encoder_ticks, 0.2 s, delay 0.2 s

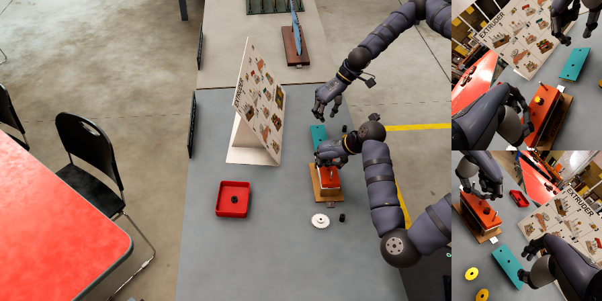R joints 86 62 -102 117 62 -43 32, 501 -198 958, 1 0 -100, 83 56 1, 25, tips 15 27 124, 23 67 126, 6 67 126, -10 40 66, -21 39 60. L joints 43 25 -61 118 22 -90 53, 474 23 938, 2 -1 -100, -96 27 -2, 1, tips 18 -35 104, 19 -58 105, 6 -44 75, -10 -40 66, -21 -39 59. Torso joints 741. Base. Camera 488 973 1923, 23 -68 -70, -96 -25 -7
3026,2755,883,3379,2751,1557,2410,25,15,27,124,23,67,126,6,67,126,-10,40,66,-21,39,60,2539,2327,1356,3395,2295,1022,2652,1,18,-35,104,19,-58,105,6,-44,75,-10,-40,66,-21,-39,59,741,0,0,2048

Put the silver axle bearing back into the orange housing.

3027,2751,883,3371,2759,1557,2404,25,15,26,124,24,67,126,6,67,126,-10,40,66,-21,39,60,2519,2332,1342,3366,2280,1054,2648,8,17,-31,110,17,-64,111,6,-44,75,-10,-40,67,-22,-39,59,740,0,0,2048
